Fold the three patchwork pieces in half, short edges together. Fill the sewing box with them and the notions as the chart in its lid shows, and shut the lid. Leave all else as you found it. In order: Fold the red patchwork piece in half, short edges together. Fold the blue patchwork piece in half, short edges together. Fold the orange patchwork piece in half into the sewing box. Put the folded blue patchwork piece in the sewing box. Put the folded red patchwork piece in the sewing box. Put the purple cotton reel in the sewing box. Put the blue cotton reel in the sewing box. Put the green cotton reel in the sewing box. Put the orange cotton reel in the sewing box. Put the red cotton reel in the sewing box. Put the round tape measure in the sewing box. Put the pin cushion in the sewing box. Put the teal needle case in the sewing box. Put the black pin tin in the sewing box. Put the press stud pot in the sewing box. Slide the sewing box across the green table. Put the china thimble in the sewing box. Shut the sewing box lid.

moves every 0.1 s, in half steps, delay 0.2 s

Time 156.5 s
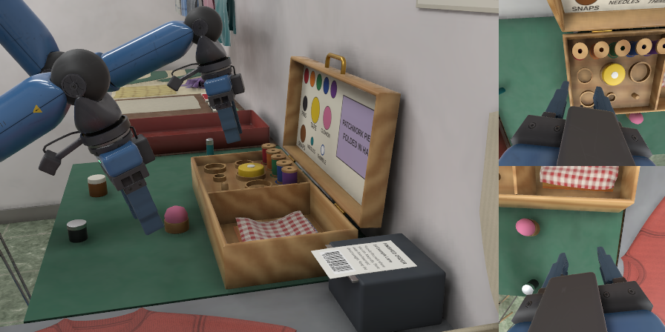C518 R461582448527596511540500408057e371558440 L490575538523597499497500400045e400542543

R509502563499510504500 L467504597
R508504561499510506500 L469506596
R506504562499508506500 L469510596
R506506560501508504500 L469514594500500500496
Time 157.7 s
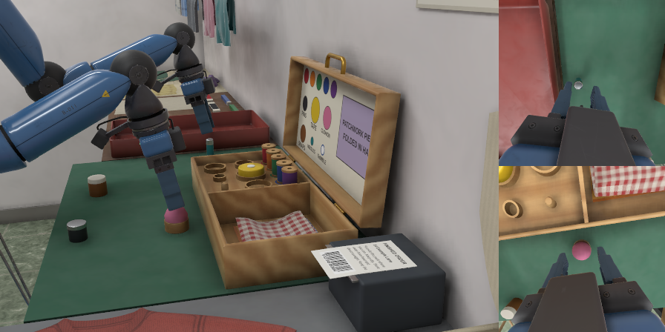C518 R465591482520598504524499403057e384556446 L473587592524597499497500400038e387548562

R500536500 L503534504
R500536502 L503534504
R500522502 L500520502
L500506500
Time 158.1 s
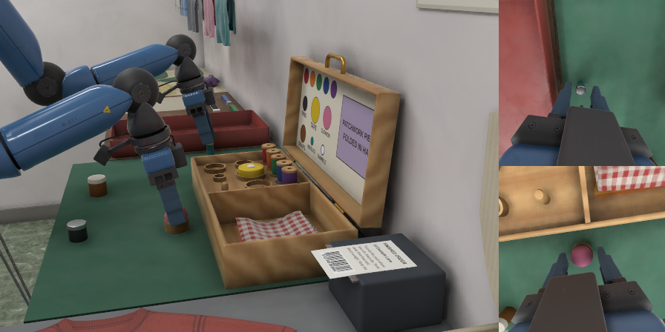C518 R465599482520598505524500403057e382556446 L473594592524597499498500400038e386548562

hold
hold
R500500500500500500460 L500498500500500500462
R500500500500500500460
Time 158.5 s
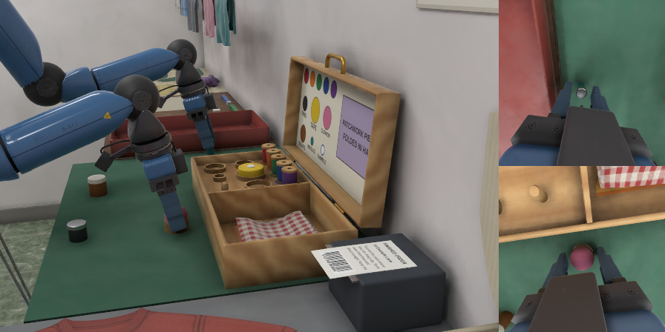C518 R465599482521598505524500403057e382556446 L473595592524597500498500400038e386548561

R500498500500500500460
hold
R500500500500500500460
R500500500500500500490
R500500500500500500490
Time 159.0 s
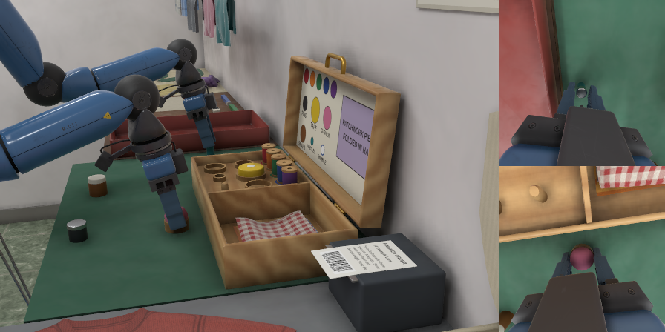C518 R465599482520598505524500403042e382556446 L473595593524597500498500400019e386548562

R500500500500500500490
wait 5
R500478500
R500458500
R500444502
R503438504
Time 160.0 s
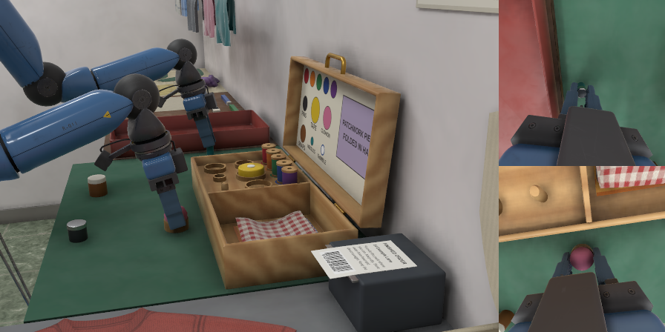C518 R465596482521598505524500403042e383556446 L473595592524597500498500400018e386548562

R520430509
R546430519
R572452529500502502500
R587478534500504502500
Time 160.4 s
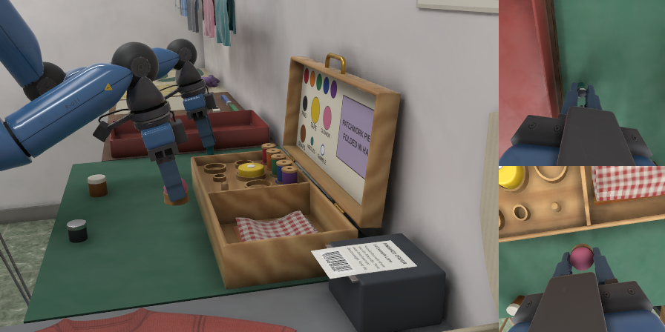C518 R468582483521598505524500403042e391554450 L473595592524597500498500400018e386548562

R593490537500506500500
R591494536500506498500
R580498531500504498500
R565502526502504498500
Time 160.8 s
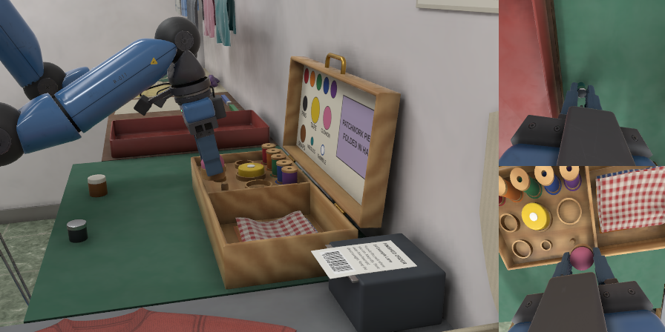C518 R487577491519598504521500402042e410546458 L473595593524597500498500400018e386548562

R547510516502502498500
R532518511
R519526505
R511528504
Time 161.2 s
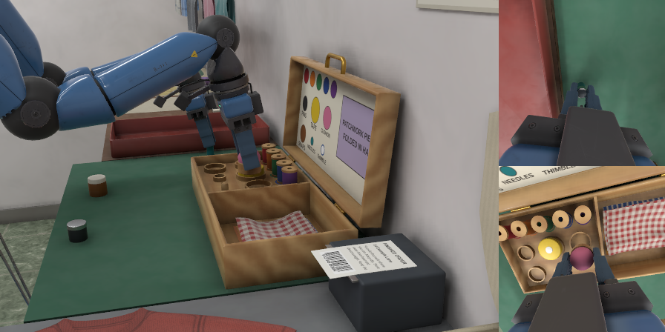C518 R500579496520598504519500402042e418540462 L473595593524597500498500400018e386548562

R504518501
R502506500
hold
hold
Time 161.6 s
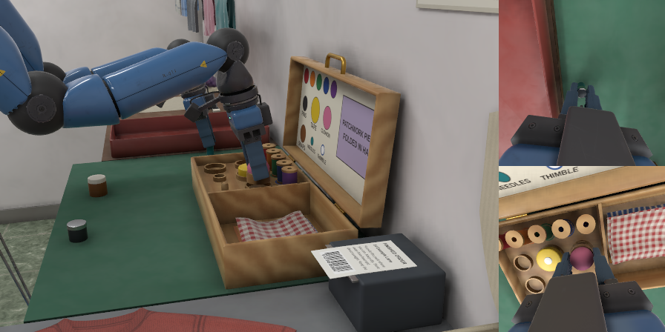C518 R503583497520598504519500402042e419540462 L473595592524597500498500400018e386548562

R498500500
hold
R498502500
R498504500
R498506500
R500506500
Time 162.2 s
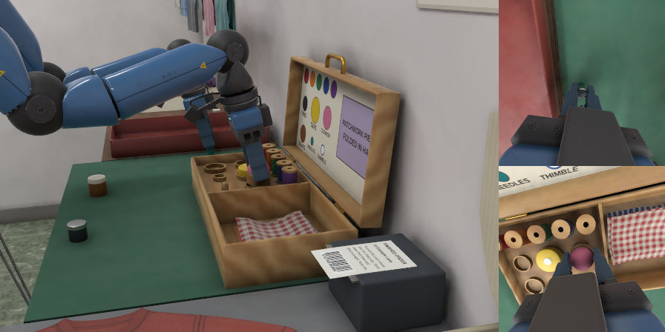C518 R503584497520598504519500402042e419540462 L473595593524597500498500400018e386548562

R500506500
R500506500
R500506500
R500506498
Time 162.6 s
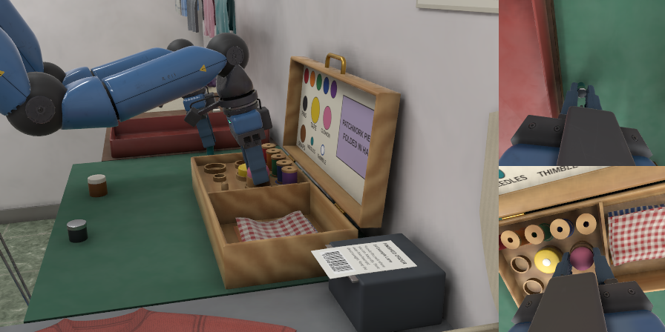C518 R503585497520598504519500402042e419540462 L473595593524597500498500400018e386548562

R498504498
R498504500
hold
hold
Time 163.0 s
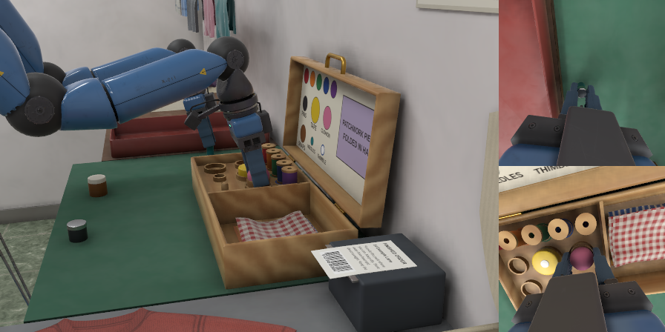C518 R502587497520598504519500402042e418540462 L473595592524597500498500400018e386548562

R500500500500500500510
R500500500500500500508
hold
hold
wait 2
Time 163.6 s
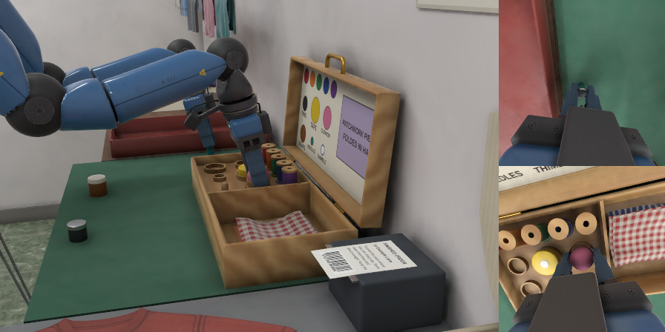C518 R503587497521598504519500402050e418540462 L473595592524597500498500400018e386548562

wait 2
R498466498
R491438497
R477448494
R458472489500498500500
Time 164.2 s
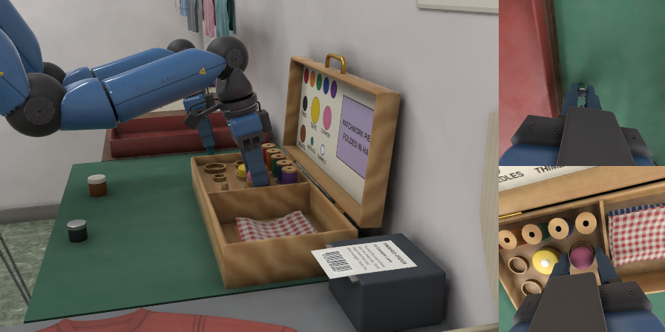C518 R502582497521598504519500402050e418540462 L473595593524597500498500400018e386548562

R436488480500498498500
R417498475501498496497
R408502473501496496497
R404504471500496498500
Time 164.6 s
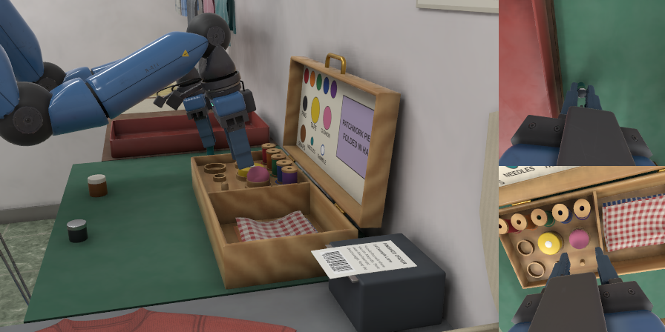C518 R491576493522597504520500402050e408547458 L473595593524597500498500400018e386548562

R406506471500496500500
R406508473
R404512473498498502500
R404514473499496504500
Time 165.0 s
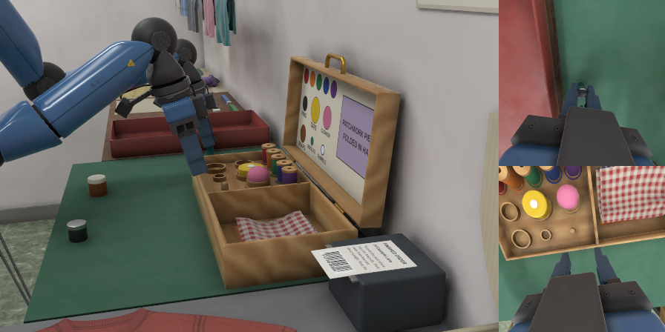C518 R471577487524597506523500403047e390555450 L473595593524597499498500400018e386548562

R404518473
R407522475498496502500
R407526475499496504500
R409530477
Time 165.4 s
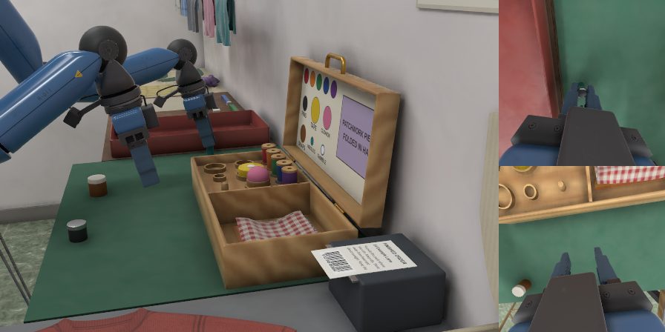C518 R450580481523597506525500403047e371558441 L473595593524597500498500400018e386548562

R417534477500498502500
R428536482500498502500
R449532488
R470528493
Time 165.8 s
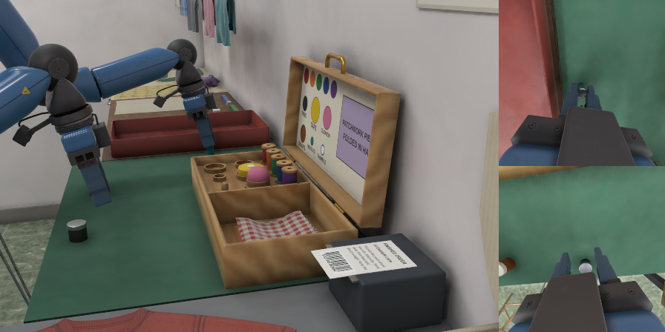C518 R431587476521598506527500404047e354556429 L473595592524597500498500400018e386548562

R481526497
R486526498
R489526498
R493524497
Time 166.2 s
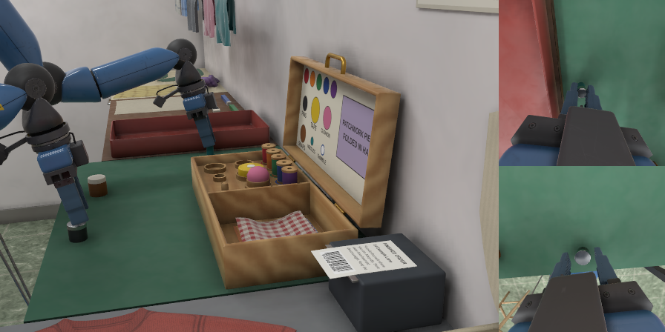C518 R424594475520598506527500404047e349554425 L473595592524597500498500400018e386548562

R496514499
hold
hold
hold
